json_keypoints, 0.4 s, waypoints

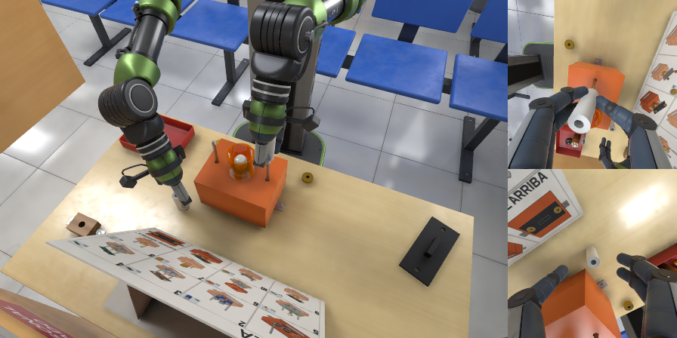R 594 -102 90, -5 -7 -100, -56 -82 8, 70, tips 0 -44 146, 12 43 146, -12 43 147. L 521 96 204, -8 0 -100, 99 -6 -8, 8, tips 0 11 142, 12 -14 145, -12 -14 145. Base. Camera 888 181 693, -54 -17 -82, -28 96 -2
{"right": {"points": [599.8, -94.0, 209.6, 619.8, -65.0, 86.4, 569.0, -138.8, 93.5], "thumb": [0.0, -44.0, 145.6], "index": [11.5, 42.9, 146.4], "middle": [-11.5, 43.1, 146.5]}, "left": {"points": [530.9, 95.4, 324.0, 534.8, 94.9, 203.2, 507.0, 96.5, 205.6], "thumb": [0.0, 11.0, 141.5], "index": [11.5, -14.2, 144.9], "middle": [-11.5, -13.9, 144.7]}, "base": [0.0, 0.0, 0.000]}

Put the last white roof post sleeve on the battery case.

{"right": {"points": [599.7, -94.0, 209.6, 619.7, -64.9, 86.4, 568.9, -138.9, 93.6], "thumb": [0.0, -44.0, 145.7], "index": [11.5, 43.2, 146.4]}, "left": {"points": [544.1, 92.4, 315.5, 533.3, 94.7, 195.6, 513.6, 95.9, 199.1], "thumb": [0.0, -16.2, 125.4], "index": [11.5, 13.6, 129.9], "middle": [-11.5, 13.8, 129.7]}, "base": [0.0, -0.1, 0.000]}
